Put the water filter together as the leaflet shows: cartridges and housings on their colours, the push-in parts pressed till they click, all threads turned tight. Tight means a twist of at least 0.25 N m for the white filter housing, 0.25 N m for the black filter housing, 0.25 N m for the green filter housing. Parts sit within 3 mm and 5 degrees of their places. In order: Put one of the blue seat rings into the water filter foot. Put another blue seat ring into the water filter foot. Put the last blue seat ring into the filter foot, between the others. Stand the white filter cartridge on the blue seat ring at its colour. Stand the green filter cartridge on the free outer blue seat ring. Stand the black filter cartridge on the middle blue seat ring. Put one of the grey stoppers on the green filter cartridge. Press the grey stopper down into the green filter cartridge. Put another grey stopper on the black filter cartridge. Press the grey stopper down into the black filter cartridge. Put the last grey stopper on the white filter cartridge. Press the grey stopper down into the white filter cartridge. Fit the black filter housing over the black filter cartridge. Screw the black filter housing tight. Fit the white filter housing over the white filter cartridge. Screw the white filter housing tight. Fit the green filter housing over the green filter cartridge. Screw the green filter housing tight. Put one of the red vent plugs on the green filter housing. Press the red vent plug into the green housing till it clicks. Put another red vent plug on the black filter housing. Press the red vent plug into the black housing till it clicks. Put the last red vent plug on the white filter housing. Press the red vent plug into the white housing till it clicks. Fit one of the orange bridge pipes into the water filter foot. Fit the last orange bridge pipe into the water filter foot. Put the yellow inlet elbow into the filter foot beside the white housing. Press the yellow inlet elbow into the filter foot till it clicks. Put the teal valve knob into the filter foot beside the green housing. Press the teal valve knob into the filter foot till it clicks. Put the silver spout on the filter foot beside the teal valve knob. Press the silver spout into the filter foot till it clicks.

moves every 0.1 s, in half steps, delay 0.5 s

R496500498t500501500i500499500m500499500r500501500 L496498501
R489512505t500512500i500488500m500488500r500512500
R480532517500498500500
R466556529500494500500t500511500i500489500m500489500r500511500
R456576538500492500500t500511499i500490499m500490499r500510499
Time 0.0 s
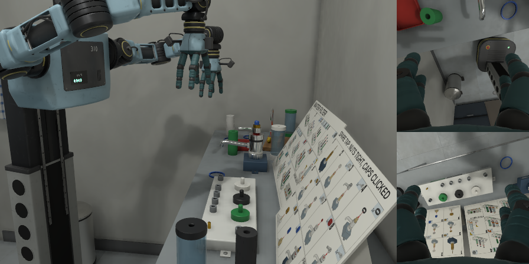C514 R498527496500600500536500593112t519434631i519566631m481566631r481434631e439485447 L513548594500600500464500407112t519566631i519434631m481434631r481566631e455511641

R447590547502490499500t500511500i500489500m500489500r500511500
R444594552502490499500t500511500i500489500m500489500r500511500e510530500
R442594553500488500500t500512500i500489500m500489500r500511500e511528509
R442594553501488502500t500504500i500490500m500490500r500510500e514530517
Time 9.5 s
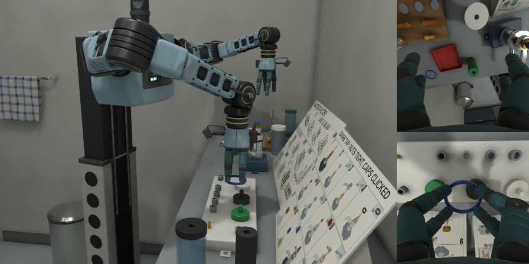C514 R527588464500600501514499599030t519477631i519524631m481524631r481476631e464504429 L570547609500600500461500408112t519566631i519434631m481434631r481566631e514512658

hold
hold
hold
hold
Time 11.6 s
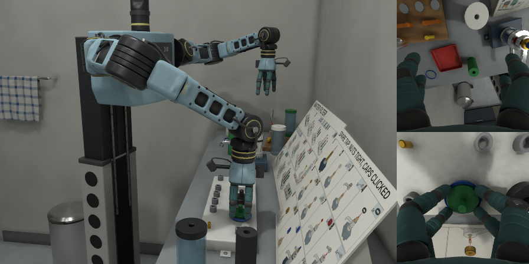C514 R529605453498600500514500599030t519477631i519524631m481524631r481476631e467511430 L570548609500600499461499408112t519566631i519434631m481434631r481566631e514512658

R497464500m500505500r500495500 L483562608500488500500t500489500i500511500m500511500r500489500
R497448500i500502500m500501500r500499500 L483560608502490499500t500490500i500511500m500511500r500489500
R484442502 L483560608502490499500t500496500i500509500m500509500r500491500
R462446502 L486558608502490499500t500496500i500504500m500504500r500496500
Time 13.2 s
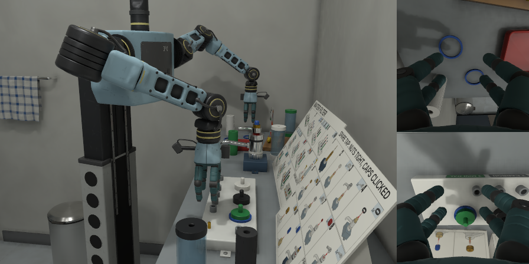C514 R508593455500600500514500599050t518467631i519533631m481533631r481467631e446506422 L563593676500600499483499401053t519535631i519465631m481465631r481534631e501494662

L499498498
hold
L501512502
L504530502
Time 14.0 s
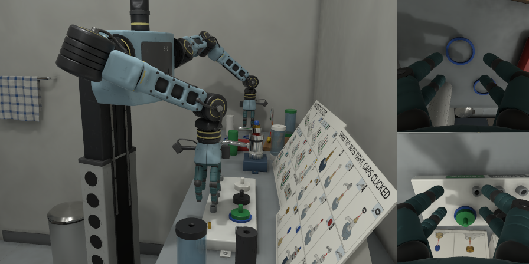C514 R508593455500600500514500599050t518467631i519533631m481533631r481467631e446506422 L563602681500600500486500401054t519535631i519465631m481465631r481535631e504501662

L497522500
hold
hold
hold
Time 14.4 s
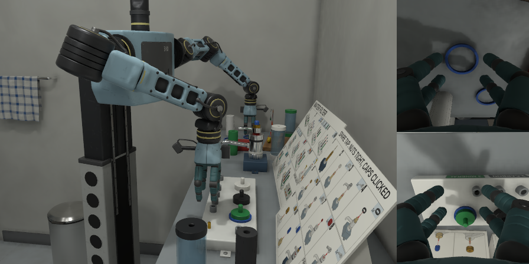C514 R508593455500600500514500599050t518467631i519533631m481533631r481467631e446506422 L564609681500600500486499401054t519535631i519465631m481465631r481535631e507506661

hold
hold
hold
L496496498
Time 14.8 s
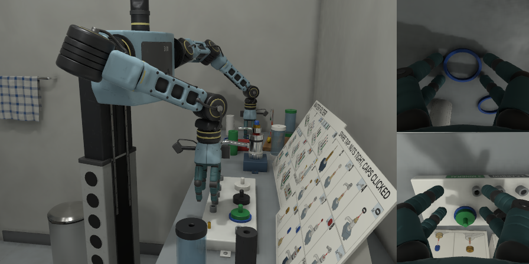C514 R508593455500600500514500599050t518467631i519533631m481533631r481467631e446506422 L564614682500600500486500401054t519535631i519465631m481465631r481535631e509510660

hold
hold
hold
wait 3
Re502500499 Le494508502
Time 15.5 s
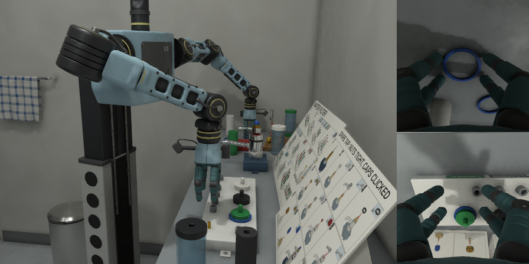C514 R508593455500600500514500599050t518467631i519533631m481533631r481467631e446506422 L564613681500600500486500401054t519535631i519465631m481465631r481535631e508510661

Lt500496500i500504500m500504500r500496500
L498498501t500488500i500512500m500512500r500488500
Lt500488500i500512500m500512500r500488500
Lt500488500i500512500m500512500r500488500
Lt500488500i500512500m500512500r500487500
Lt500496500i500504500m500504500r500496500
Lt500495498i500508497m500508497r500492497
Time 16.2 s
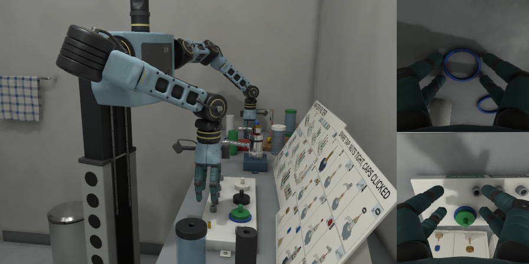C514 R508593455500600500514500599050t518467631i519533631m481533631r481467631e446506422 L564613682500600500486500401046t519531631i519468631m481468631r481531631e508511661

Lt500491496i500515494m500515494r500486494
L498500501t500489495i500518493m500518493r500483493
L498488501
L499470498t499492498i500513496m500513496r500487496
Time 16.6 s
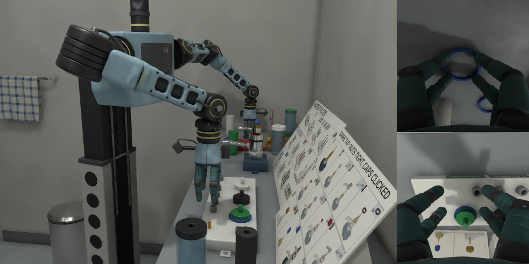C514 R508593455500600500514500599050t518467631i519533631m481533631r481467631e446506422 L564613682500600500486500401031t519522632i519475632m481475632r481522632e508511661

L496442491t499493498r500488496e472470512
L493414480
L489398461r500487496
L486392442t499491497i500515495m500515495r500485495
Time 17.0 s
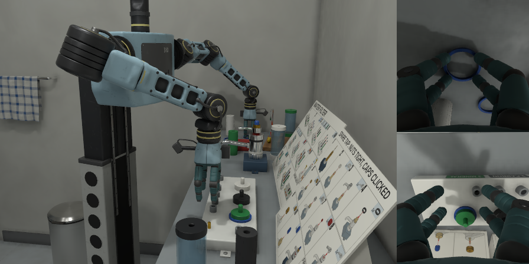C514 R508593455500600500514500599050t518467631i519533631m481533631r481467631e446506422 L564613682500600500486500401030t519522631i519476631m481476631r481523631e508511661

L485394420t499490497i500517495m500517495r500483495
L484400408m500518494r500483494
L482412398
L480420392
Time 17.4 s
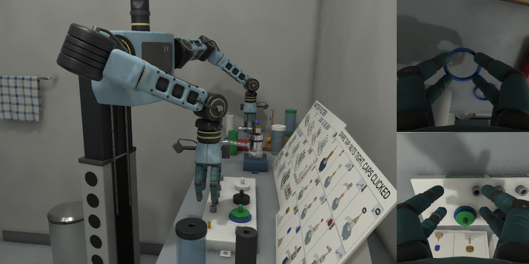C514 R508593455500600500514500599050t518467631i519533631m481533631r481467631e446506422 L564602680500600500486500401030t519522631i519476631m481476631r481523631e503506663

L478430386i500517494
L477436381
L477442377
L478448376e504502499
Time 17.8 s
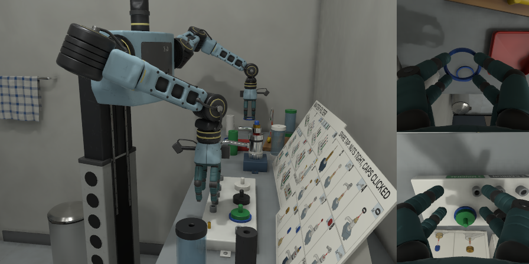C514 R508593455500600500514500599050t518467631i519533631m481533631r481467631e446506422 L562584666501600501486501401030t519522631i519476631m481476631r481523631e494495664

L479454373
L478458371
L476462370
L476466370
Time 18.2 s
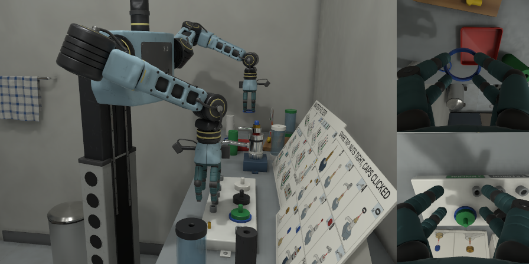C514 R508593455500600500514500599050t518467631i519533631m481533631r481467631e446506422 L558572646501600501486501401030t519522631i519476631m481476631r481523631e489489663

L478472369
L477476367
L479480366
L479484366e622620448
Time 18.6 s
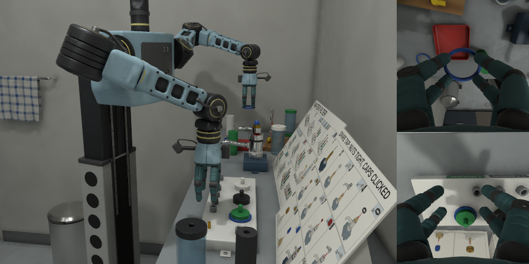C514 R508593455500600500514500599050t518467631i519533631m481533631r481467631e446506422 L554563623501600501486501401030t519522631i519476631m481476631r481523631e490490663

L477490367e623624421
L479492366t499491497i500515495m500516495r500485495e618604400
L477496367t499493498i500512496m500512496r500488496e607572385
L476500365e595532381
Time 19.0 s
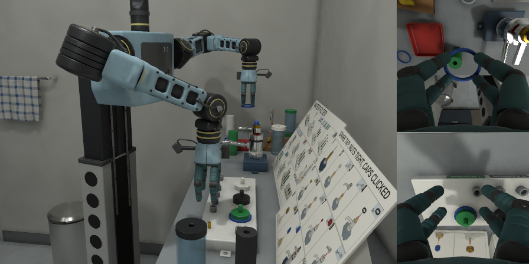C514 R508593455500600500514500599050t518467631i519533631m481533631r481467631e446506422 L550558597500600501486501401030t519522631i519476631m481476631r481523631e508504660

L476506365t499492498i500513496m500513496r500487496e583500385
L477512367t499491497i500515495m500515495r500485495e571482382
L478518369t499490497i500517495m500517495r500483494e559470382
L479524370e547470386
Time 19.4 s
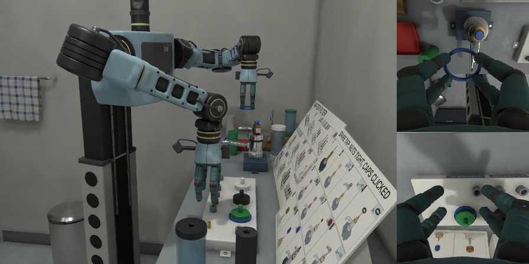C514 R508593455500600500514500599050t518467631i519533631m481533631r481467631e446506422 L546556573500600500486500401030t519522631i519476631m481476631r481523631e529523644

L482530373e533488384
L481538376e520504383
L481548379
L482558381
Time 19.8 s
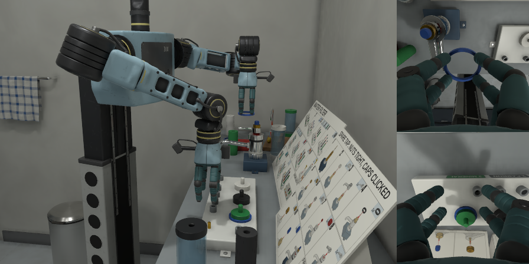C514 R508593454500600500514500599050t518467631i519533631m481533631r481467631e446506422 L543558551500600501486501401030t519522631i519476631m481476631r481523631e540523628

L482570388
L483582397
L488594413
L490602431
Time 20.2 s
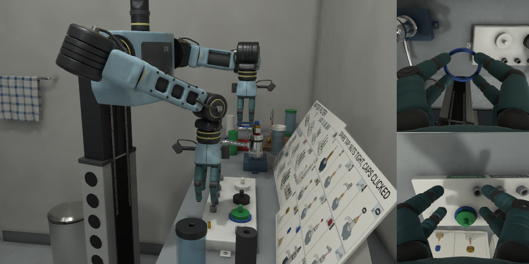C514 R508593454500600500514500599050t518467631i519533631m481533631r481467631e446506422 L539564528500600502486502401030t519522631i519476631m481476631r481523631e547520606

L493596456
L497580478
L500552493
hold
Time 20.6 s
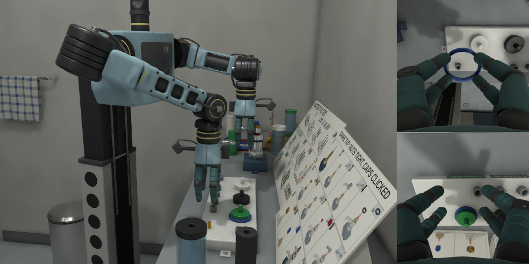C514 R508593454500600500514500599050t518467631i519533631m481533631r481467631e446506422 L536579506500600502486502401030t519522631i519476631m481476631r481523631e544526582

L500508503t499491497i500515495m500516495r500485495
Lt499493498i500512496m500513496r500488496
hold
Li500512497
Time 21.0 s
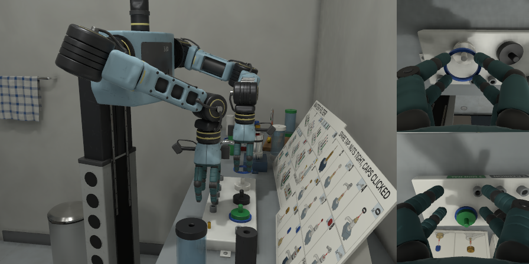C514 R508593454500600500514500599050t518467631i519533631m481533631r481467631e446506422 L535593500500600501486501401030t519522631i519476631m481476631r481523631e541532576

hold
hold
L499500506
hold
L499500506
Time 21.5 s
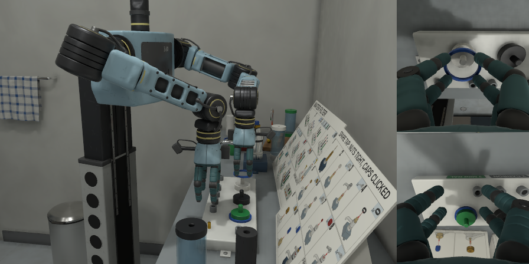C514 R508593454500600500514500599050t518467631i519533631m481533631r481467631e446506422 L535594500500600500486500401030t519522631i519476631m481476631r481523631e540532576

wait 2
L498512501500502497500
L497524500501502494500
L497530500
L497530500502500496500
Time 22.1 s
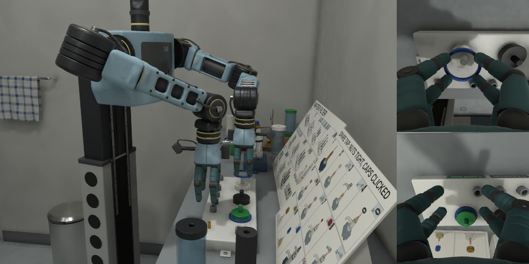C514 R508593454500600500514500599050t518467631i519533631m481533631r481467631e446506422 L535594500500600500486500401030t519522631i519476631m481476631r481523631e541532577

L498528501
L498526501
L500524503
L500522503
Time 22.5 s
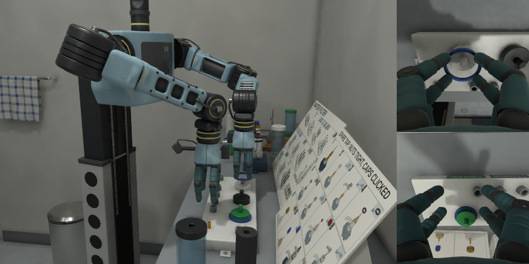C514 R508593454500600500514500599050t518467631i519533631m481533631r481467631e446506422 L535598500502600501485501401030t519522631i519476631m481476631r481523631e540533575

L500516503
hold
Lt499492498i500513496r500487496
Lt499491498i500515496m500515496r500485496
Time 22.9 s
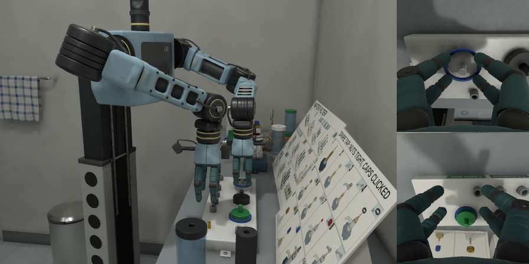C514 R508593454500600500514500599050t518467631i519533631m481533631r481467631e446506422 L535602500503600502485502401030t519522631i519476631m481476631r481523631e539535574

Lt499490497i500517495m500517495r500483495
hold
L500500503t499495499i500511497m500511497r500489497
Lt499505500i500499499m500499499r500502499
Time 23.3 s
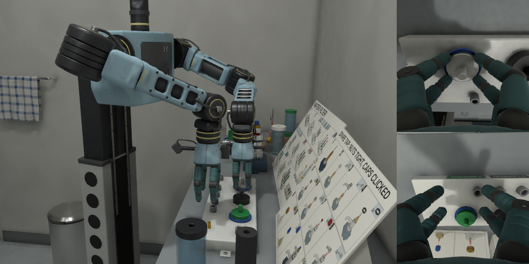C514 R507593454500600500514500599050t518467631i519533631m481533631r481467631e446506422 L535605500503600502485502401030t519522631i519476631m481476631r481523631e538536574

Lt499512500i500490500m500490500r500511500
L500498503t499513500i500488500m500488500r500512500
L500486503i500489500m500488500r500511500
L500468503t500503500i500495500m500495500r500505500
L500448503
L499428506
L500408514500498500500
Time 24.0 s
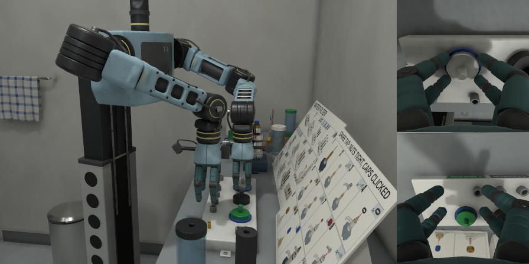C514 R508593454500600500514500599050t518467631i519533631m481533631r481467631e446506422 L535605500503600502485502401042t519530631i519472631m481472631r481528631e538536574

L504394529
L506390554500496500500
L511396578500496500500
L513408598501494502500
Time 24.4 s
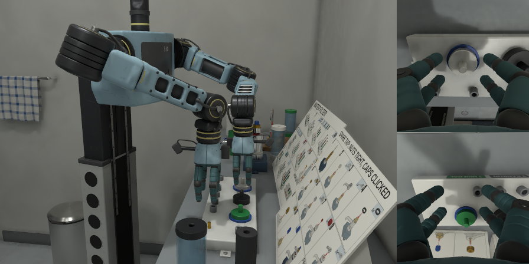C514 R508593454500600500514500599050t518467631i519533631m481533631r481467631e446506422 L535597500503600501485502401054t518535631i519465631m481464631r481535631e540533575

L514420610501494502500
L513432618501494502500
L512444624501494502500
L511454630
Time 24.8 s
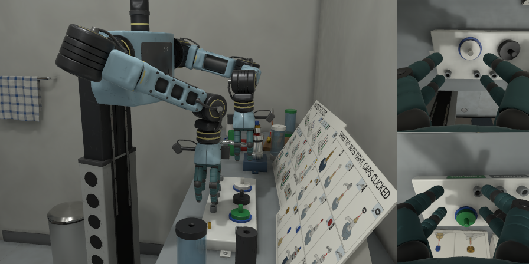C514 R508593454500600500514500599050t518467631i519533631m481533631r481467631e446506422 L536580506503600501487501401054t518535631i519465631m481464631r481535631e543527580

L510462632502494503500
L507470635
L505478636502494503500
L505486639503494500500
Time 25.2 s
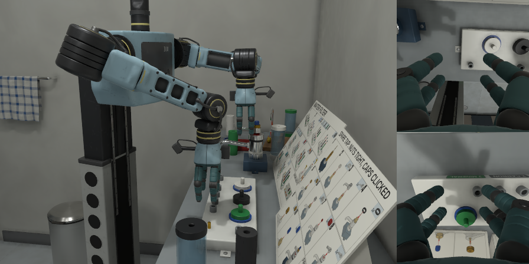C514 R508593454500600500514500599050t518467631i519533631m481533631r481467631e446506422 L539565527503600500491500400054t518535631i519465631m481464631r481535631e547520603

L505492639503494500500
L502498638501494502500
L501502636
L499508638501494502500
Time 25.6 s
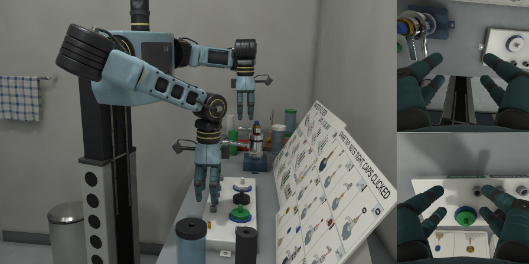C514 R508593454500600500514500599050t518467631i519533631m481533631r481467631e446506422 L541560548502600500493500400054t518535631i519465631m481464631r481535631e544518620

L498512636
L495516636503494500500
L497520634503494500500
L494526634501494502500e369468534
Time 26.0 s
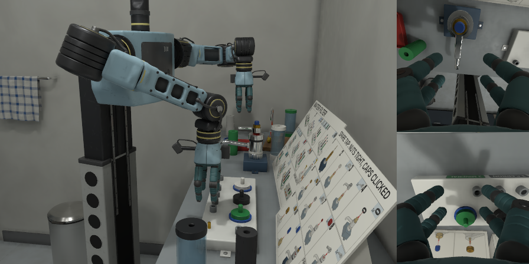C514 R508593455500600500514500599050t518467631i519533631m481533631r481467631e446506422 L543558575502600499497499400054t518535631i519465631m481464631r481535631e525513650

Re497504500 L493530632501494502500e379468519
L491536629e397476507
L491540629503494500500
L491544626
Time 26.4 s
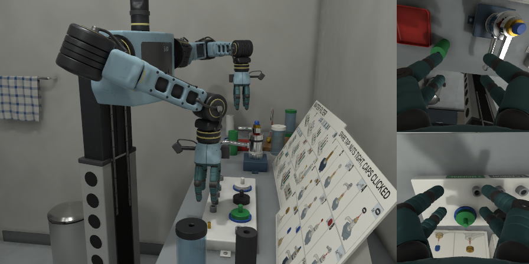C514 R508593455500600500514500599050t518467631i519533631m481533631r481467631e446506422 L543561597502600500500500400054t518535631i519465631m481464631r481535631e506507661

L490548625502494499500
L488554621500494500500
L487558620e472498495
L486566615503494500500e484506499
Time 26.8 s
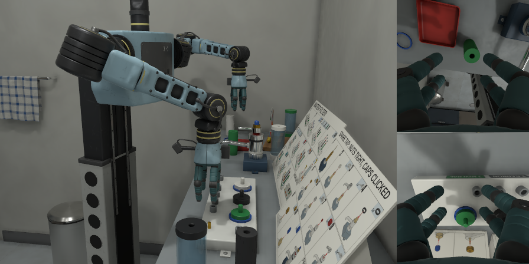C514 R508593455500600500514500599050t518467631i519533631m481533631r481467631e446506422 L542567620501600499503499400054t518535631i519465631m481464631r481535631e483501666

L485572611
L485582604502494499500
L486586591
L490582566502496499500
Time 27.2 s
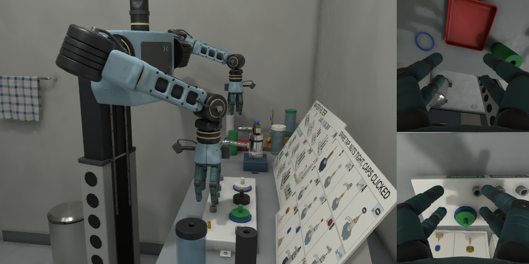C514 R508593455500600500514500599050t518467631i519533631m481533631r481467631e446506422 L541576643500600499507499400054t518535631i519465631m481464631r481535631e472497665

L493570539e526522506
L497546517
hold
hold
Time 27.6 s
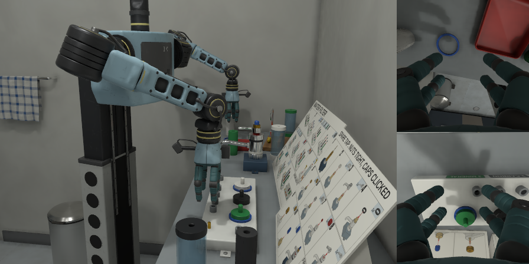C514 R508593455500600500514500599050t518467631i519533631m481533631r481467631e446506422 L539590662500600499510499401054t518535631i519465631m481464631r481535631e470498665

L499498498500500500500
hold
hold
L499518498
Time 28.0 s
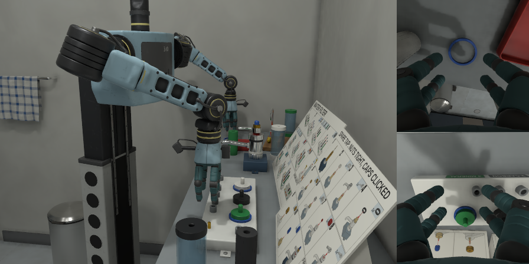C514 R508593455500600500514500599050t518467631i519533631m481533631r481467631e446506422 L538601670500600500511500401054t518535631i519465631m481464631r481535631e475502666

L499536498500498500500
L500550500
L500552500
L500544500
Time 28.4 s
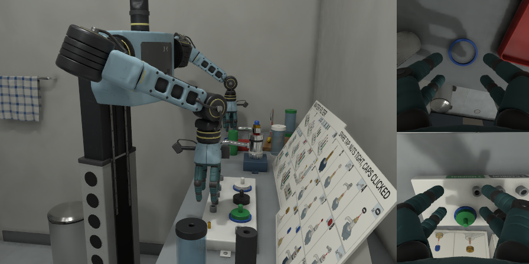C514 R508593455500600500514500599050t518467631i519533631m481533631r481467631e446506422 L538601670500600500511500401054t518535631i519465631m481464631r481535631e475502666

L499534498
L497518500
hold
hold
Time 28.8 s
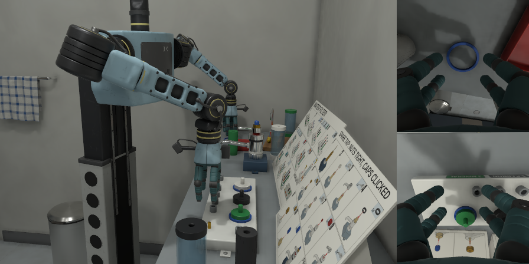C514 R508593455500600500514500599050t518467631i519533631m481533631r481467631e446506422 L538608670500600500512500401054t518535631i519465631m481464631r481535631e479503667

hold
hold
hold
L498498497
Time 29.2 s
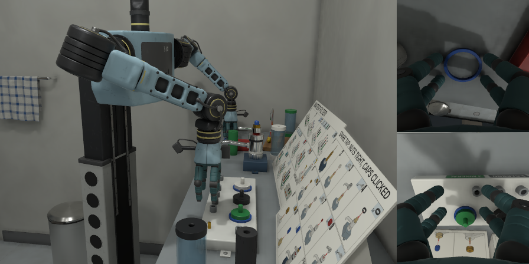C514 R508593455500600500514500599050t518467631i519533631m481533631r481467631e446506422 L538614670500600500512500401054t518535631i519465631m481464631r481535631e483505667

L497498495
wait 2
L499500498
hold
Lt500494500i500506500m500506500r500494500
L500498503t500488500i500512500m500512500r500488500
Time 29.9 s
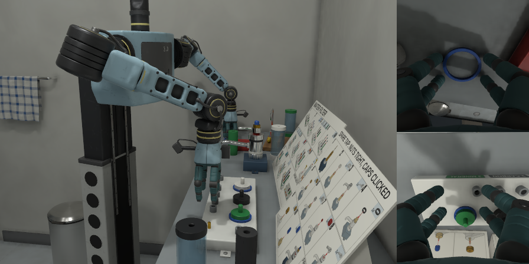C514 R508593455500600500514500599050t518467631i519533631m481533631r481467631e446506422 L538614669500600500512500401054t518535631i519465631m481464631r481535631e483505667

Lt500488500i500512500m500512500r500488500
L500498503t500488500i500512500m500512500r500488500
Lt500488500i500499500m500512500r500501500
Lt500499500m500509500
Lt500496498i500506498m500507498r500494498
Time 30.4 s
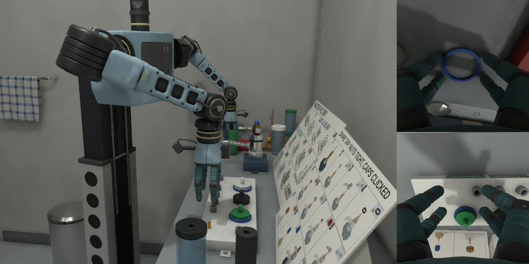C514 R508593455500600500514500599050t518467631i519533631m481533631r481467631e446506422 L538614669500600500512500401052t518534631i519466631m481465631r481534631e483505667

Lt500492496i500514496m500513495r500486496
L498500501t500488496i500519495m500517494r500481495
L497488500500500500500m500517494r500483495
L498470497e478498501
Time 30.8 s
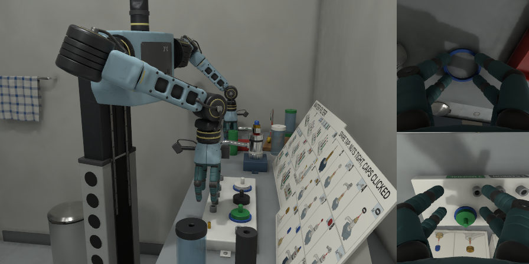C514 R508593454500600500514500599050t518467631i519533631m481533631r481467631e446506422 L539613669500600500512500401031t519523632i519476631m481475632r481523631e483505667

L500442483t499492498i500512497m500512497r500488497
L503420466
L508406443t499490497i500514496m500514496r500486496
L512404423t499489497i500516495m500516495r500485495
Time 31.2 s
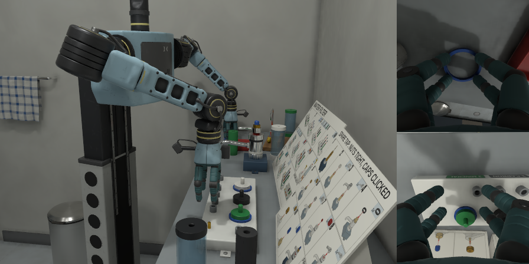C514 R508593455500600500514500599050t518467631i519533631m481533631r481467631e446506422 L539613670500600500512500401031t519523631i519476631m481476631r481523631e483505667

L516406408t500488496i500517494m500517494r500483494e485484496
L516412398e496494498
L517418392e506502501
L519422388i500517495r500483495e526504502
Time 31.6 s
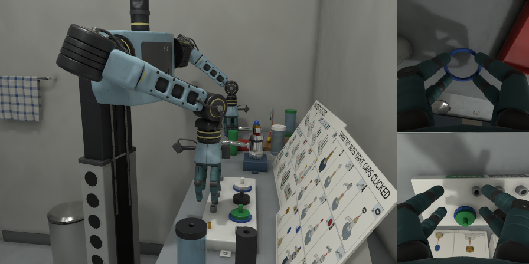C514 R508593455500600500514500599050t518467631i519533631m481533631r481467631e446506422 L539603666500600500512500401031t519523631i519476631m481476631r481523631e476502666

L519426388e538510502
L521430385e556518502
L522434382
L521438380
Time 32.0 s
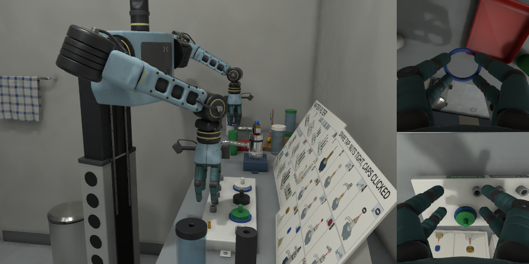C514 R508593455500600500514500599050t518467631i519533631m481533631r481467631e446506422 L542588652500600500512500401031t519523631i519476631m481476631r481523631e474500666

L519442378
L520446376
L522450375
L522456375
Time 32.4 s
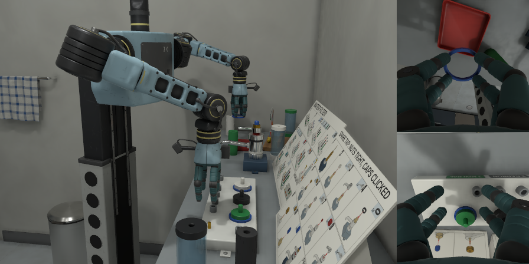C514 R508593455500600500514500599050t518467631i519533631m481533631r481467631e446506422 L546573629500600500512500401031t520523631i519476631m481476631r481523631e483502666

L520462373
L521470370500500500500
L521480370
L521488367
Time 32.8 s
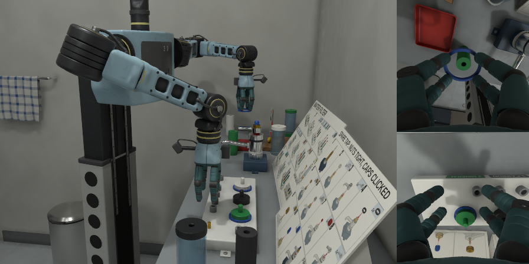C514 R508593455500600500514500599050t518467631i519533631m481533631r481467631e446506422 L549564610500600500512500401031t520523631i519476631m481476631r481523631e496505665

L521502367
L520516369e582518391
L519534374
L519548378
